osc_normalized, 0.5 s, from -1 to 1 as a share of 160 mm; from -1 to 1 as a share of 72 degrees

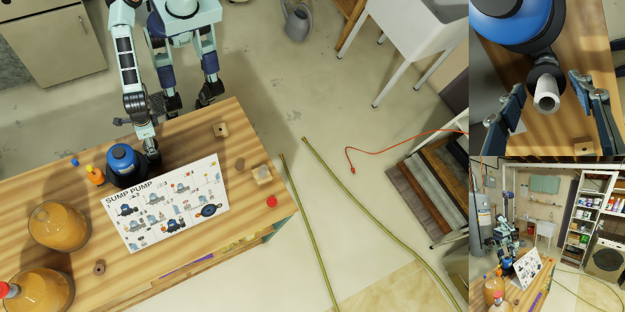R 559 -349 180, 0 1 -100, -100 7 0, 67. Base. Camera 1186 -387 1388, -34 24 -91, 42 90 8

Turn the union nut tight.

[-0.038, 0.020, 0.429, -0.055, -0.001, 0.069, -0.01, 0.000, 0.000, 0.000]
